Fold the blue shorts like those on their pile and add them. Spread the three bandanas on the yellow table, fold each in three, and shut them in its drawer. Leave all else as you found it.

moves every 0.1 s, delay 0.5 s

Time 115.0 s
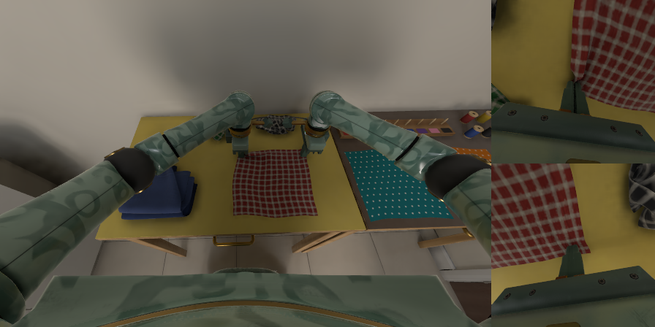C558 R553636344500600501501499600000e599574288 L499636344500600500499500400001e443579296 E500558

R500499503500500500512
R501499502
R501500502
R500503501
R500506500
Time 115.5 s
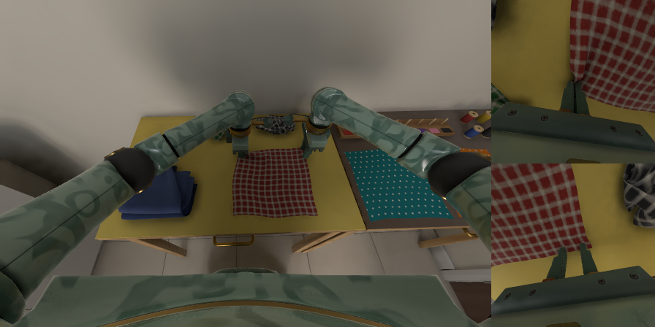C558 R553634344500600501500499600026e599573288 L499636344500600500499500400001e443579296 E500558

R500508500
R500508500
hold
hold
hold
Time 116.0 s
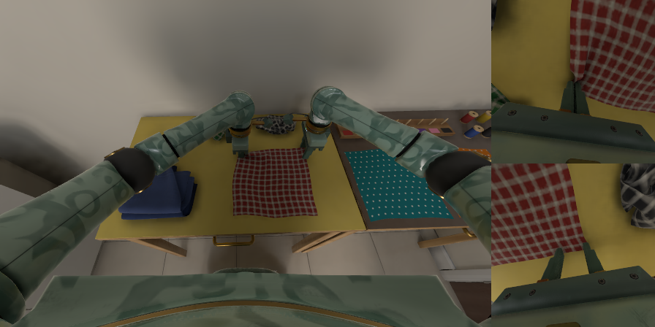C558 R554634345500600500500500600038e598573289 L499636344500600500499500400001e443579296 E500558

R500503498500500500495
R500503498500500500490
R500503497
R500503497500500500497
R500503496
R500503496500500500496
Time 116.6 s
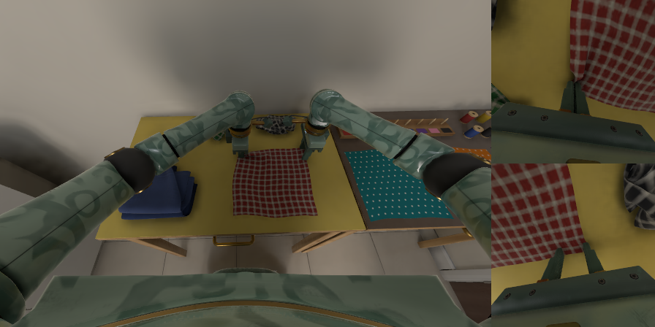C558 R554636346500600500500500600038e598574289 L499636344500600500499500400001e443579296 E500558

R500503496
R500503497500500500496
R501503496
R501503496500500500496
R501503496
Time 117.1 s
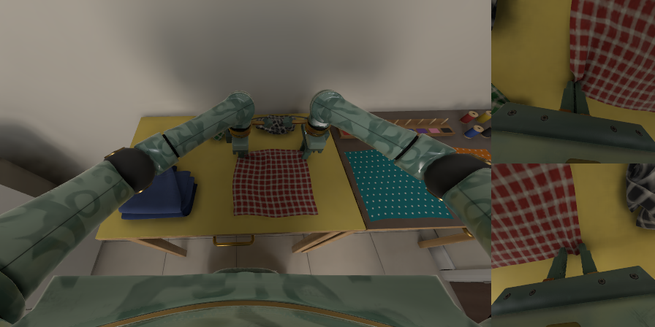C558 R554636345500600500500500600025e598574288 L499636344500600500499500400001e443579296 E500558

R500503497499500499497
R500503497
R500503497500500500497
R500503496
R500503496
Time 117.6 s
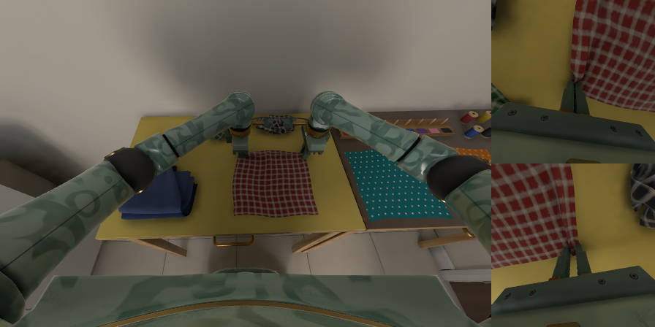C558 R554636343500600501500499600012e599574287 L499636344500600500499500400001e443579296 E500558

R500503497
hold
hold
hold
hold
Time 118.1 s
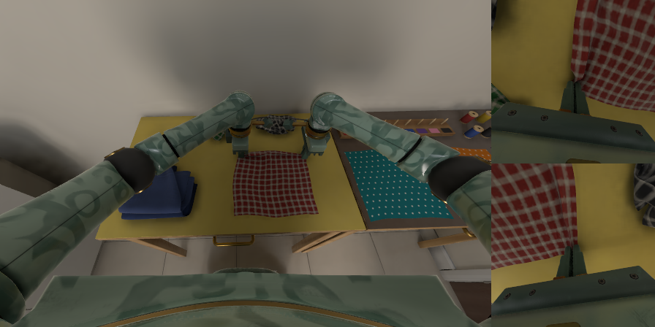C558 R554636342500600501501499600003e600574287 L499636344500600500499500400001e443579296 E500558

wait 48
R500496497 L499493498
R500489496 L499486496
R499485496500500500495 L499484494
R499487494 L499485492
R499489491 L499487491
R499490490 L499488489
R499491489 L499490486
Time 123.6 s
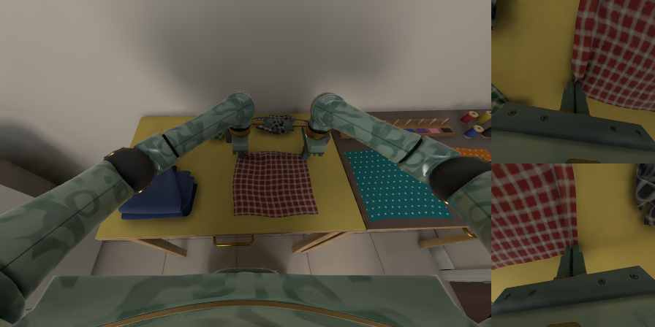C558 R553636341500600500501500600002e600574287 L498635343500600500499500400001e443579296 E500558

R499493488 L498492485
R498495487 L499494484
R498496486 L499496484
R498498486 L498498483
R499500486 L498501483e494506495
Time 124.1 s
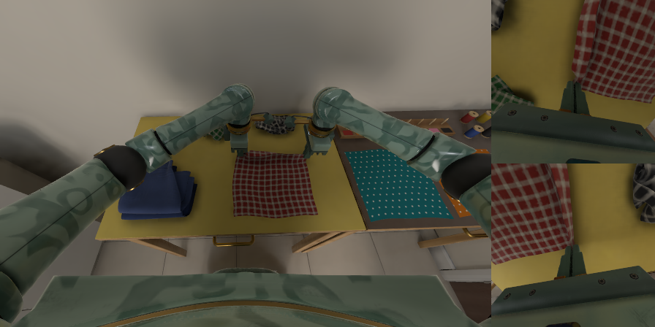C558 R553629338500600501501499600002e604571286 L498628339501600500500500400001e438578297 E500558

R499502486 L498503484e495507495
R499504487 L499505485e495506495
R499506488 L499507486e496506495
R499507490 L499509488
R499508492 L499510490
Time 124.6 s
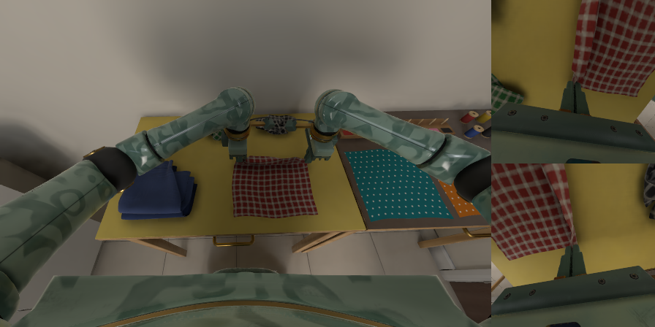C558 R552627331500600501501499600002e607570284 L497625331501600500499500400001e433579296 E500558

R499509493 L499512492
R499510495 L499513494
R500510497 L499512496
R500507498 L500508498
hold
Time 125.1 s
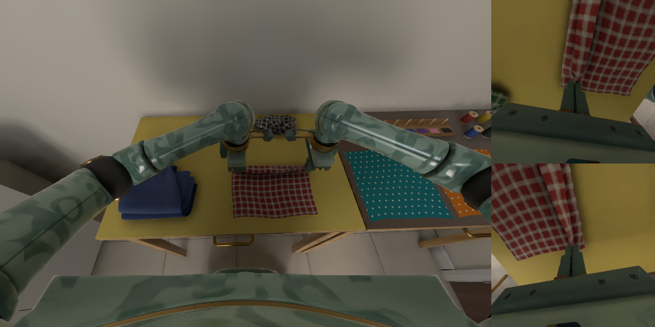C558 R552629325500600500501500600002e609571281 L497628324501600500500500400001e431583293 E500558

hold
hold
hold
hold
hold
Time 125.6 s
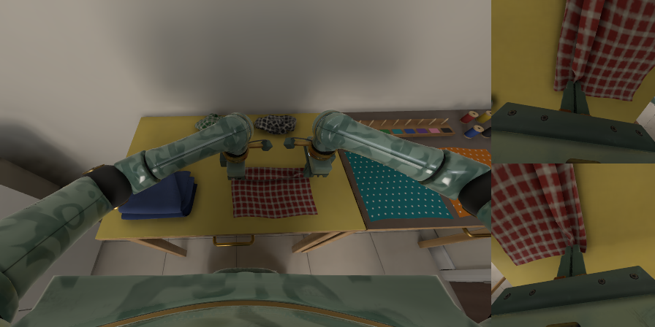C558 R551634323500600500501500600002e609574279 L496634320501600500500500400001e430586290 E500558

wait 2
R500500496500500500513 L500500496500500501513
R500500493500500500528e502504496 L500500493500500501528
R500500491 L500499491
R499499491500500500515 L500499491500500500515
R499499491 L500500491
R500500491500500500515 L500500491500500500515
R500500491 L500500491
R500500491 L500500491
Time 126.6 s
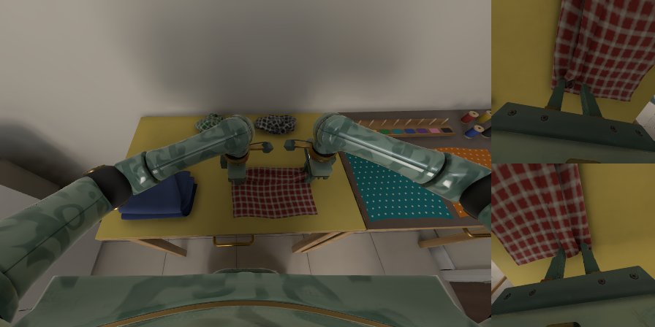C558 R551634321500600500501500600030e610574279 L496634319500600500500500400029e430586290 E500558

R500499490 L500500491
R500499488 L500499490
R500500487 L500499490
R500500487 L500500490
R500500487 L500500490
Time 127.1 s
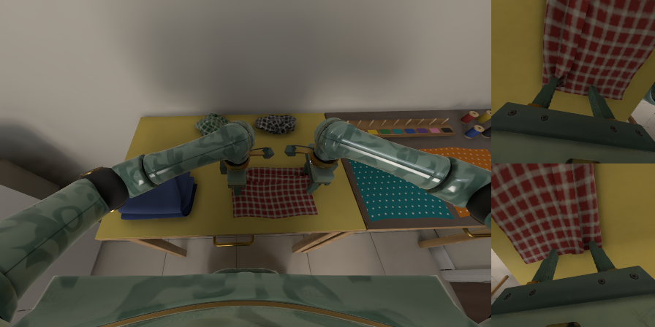C558 R551634316500600500501500600060e611574276 L496634314500600500500500400059e428587289 E500558

R500500487 L500500490e498504495
R500500487 L500499490
R500498488 L500498491
R500493490 L500493491
R500486491 L500486492
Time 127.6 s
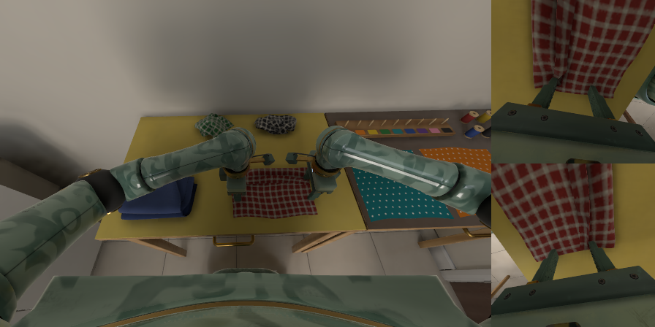C558 R551634310500600500500500600060e614574274 L496634309500600500499500400059e427587289 E500558

R500483492 L500482493
R500483493 L500483493
R500490496 L500490495
R500496498
hold
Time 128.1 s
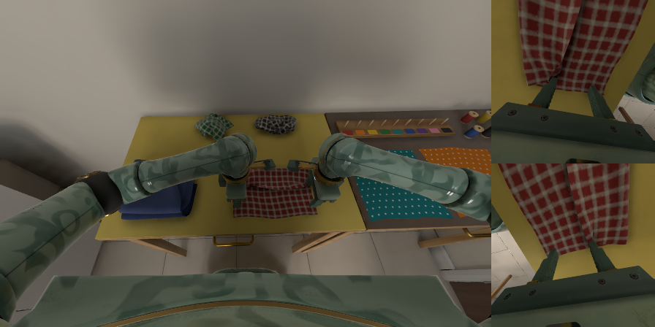C558 R551632304500600501501499600060e616574272 L496632304500600500500500400059e426588288 E500558

hold
R500500496500500500494 L500499495500500500495
R500500491500500500484 L499500489500500500486
R500501488 L499501484
R500502487500500500492 L499502483500500500490
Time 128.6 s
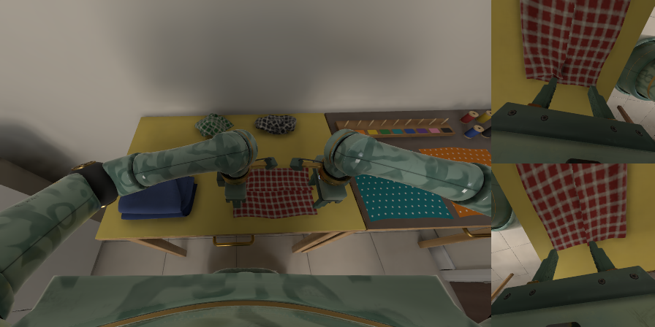C558 R551627301500600500501500600060e618570272 L496627302500600500500500400059e425584291 E500558

R500504490 L499503486e498506494
R499507494 L499505490
R499509497 L499508494
R500511499 L499511498
R500511499 L500512499
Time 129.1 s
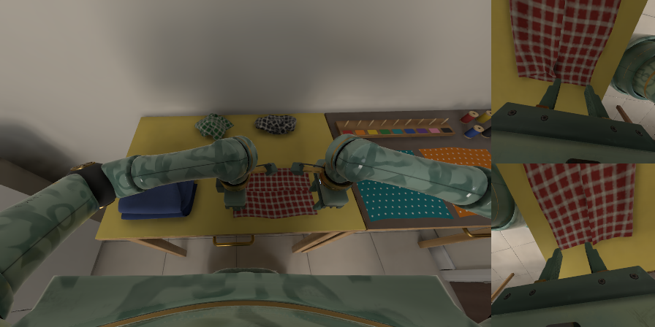C558 R551627298500600500501500600036e618570271 L496627297500600500499500400036e424584291 E500558

R500509500 L500511500
R500508500 L500509500
R500508500 L500508500
R500507499 L500508500
R500507500 L500507499
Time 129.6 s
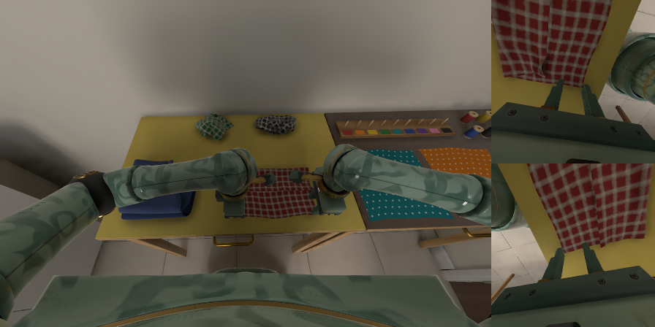C558 R551631296500600500500500600036e619573269 L495631293500600500500500400035e424588287 E500558

L500504499
hold
hold
R500504501500500500495 L499504501500500500495
R500503502500500500490 L499504502500500500490
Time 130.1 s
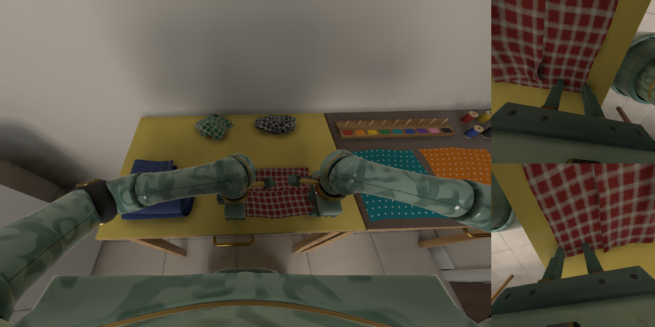C558 R551636296500600500500500600036e618575268 L495636294500600500500500400035e424591284 E500558

hold
R501503503501500500497 L499503503500500500497
R501503503
R501503503500500499497 L499503503500500501497
R501503503 L500503503
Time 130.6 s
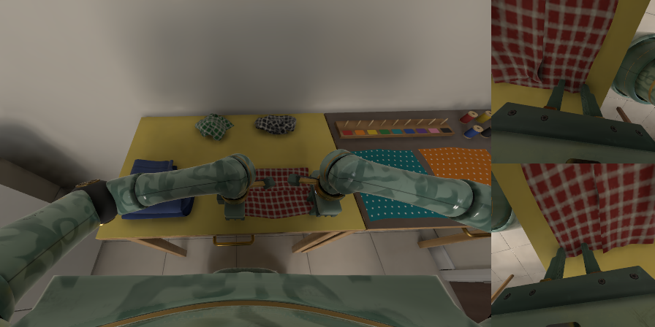C558 R551636296500600500500500600031e618575269 L495636294500600500499500400030e424591285 E500558

R500503503500500500495 L500503503500500500496
R500503504 L499503503
R500503503501500500497 L499503503500500500497
R501503503 L499503504
R501503503500500500497 L499503503501499501497
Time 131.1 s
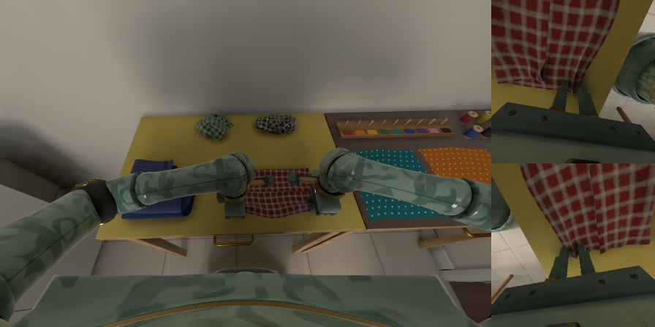C558 R551636297500600500500500600020e617575269 L495636295500600500499500400019e424591285 E500558

R501503504 L499503503
R500503504500500500497 L499503503500500500497
R500503503 L499503503
R500503503500500499495 L499503503500500500495
hold
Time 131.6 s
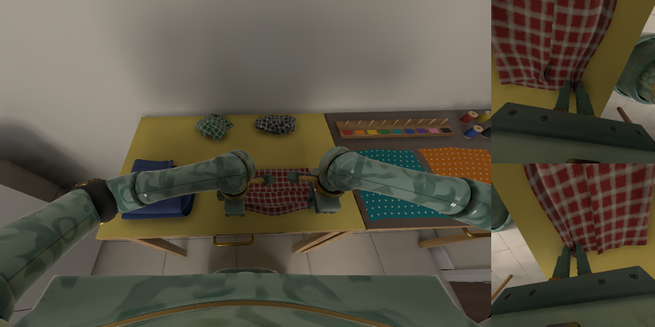C558 R551636298500600500500500600013e617575269 L495636296501600500499500400012e424591285 E500558

hold
hold
hold
hold
R501496502 L500496503
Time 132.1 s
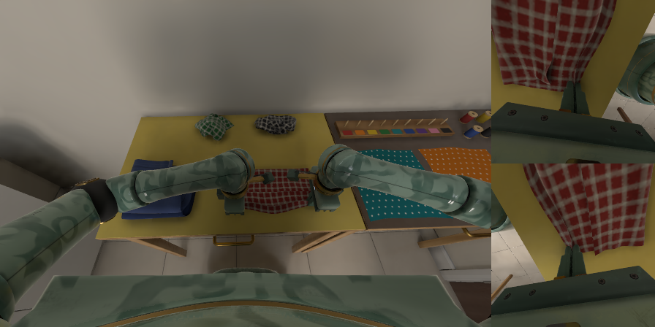C558 R551636300500600500500500600002e617575270 L495636297501600500499500400001e424590285 E500558

R501489504 L500488505e501495506
R500486506 L500484506e501493508
R499487506 L500485507e501491508
R500489508 L500488509e501491508
R500490511 L500489511e502492507
R500491513 L500491513
R500492514 L499492515
